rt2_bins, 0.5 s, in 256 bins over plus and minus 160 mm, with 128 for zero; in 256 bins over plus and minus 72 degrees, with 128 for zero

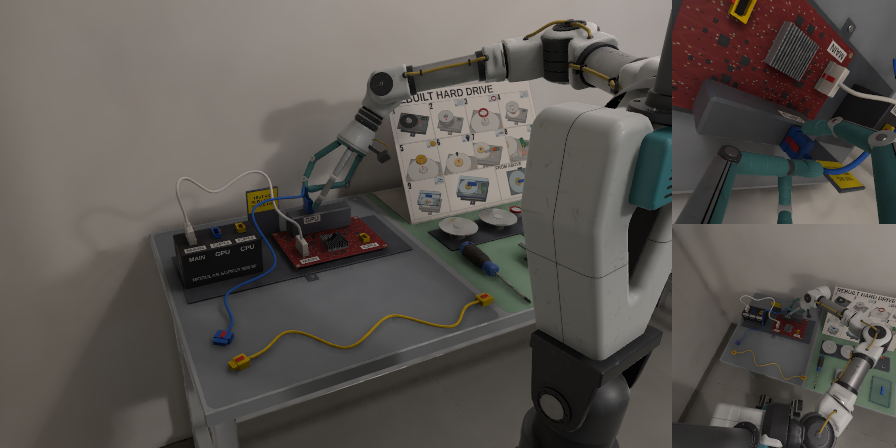R 699 -48 86, 12 55 -82, 15 81 57, 53, tips 0 36 175, 25 14 199, -30 18 199. Base. Camera -228 540 607, 73 -50 -47, -57 -82 1

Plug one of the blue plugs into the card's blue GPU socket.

0 126 125 134 128 128 128 181 128 128 128 128 128 128 131 126 128 128 128 128
